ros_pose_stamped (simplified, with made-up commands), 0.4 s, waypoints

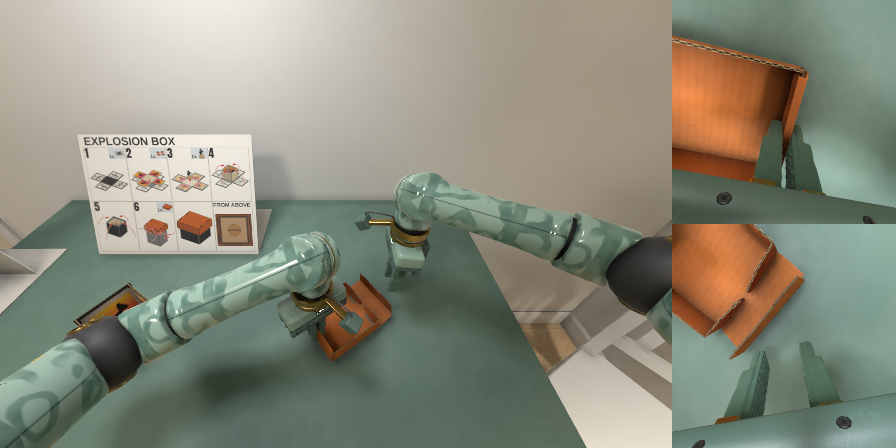R 518 -123 863, -6 10 -99, 100 -2 -6, 30. L 424 36 826, -1 0 -100, -58 82 0, 6. Base. Camera 172 -1 1326, 75 -1 -66, -1 -100 0
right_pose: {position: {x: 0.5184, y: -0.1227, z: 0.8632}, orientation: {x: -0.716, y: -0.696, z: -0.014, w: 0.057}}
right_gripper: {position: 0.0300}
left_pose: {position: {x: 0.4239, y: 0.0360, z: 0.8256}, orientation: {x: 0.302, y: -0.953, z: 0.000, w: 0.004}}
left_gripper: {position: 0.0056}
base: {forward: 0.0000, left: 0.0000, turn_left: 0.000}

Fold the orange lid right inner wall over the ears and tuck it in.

right_pose: {position: {x: 0.5100, y: -0.1256, z: 0.8667}, orientation: {x: -0.875, y: -0.470, z: 0.010, w: 0.117}}
left_pose: {position: {x: 0.4239, y: 0.0364, z: 0.8253}, orientation: {x: 0.304, y: -0.953, z: 0.000, w: 0.007}}
left_gripper: {position: 0.0004}
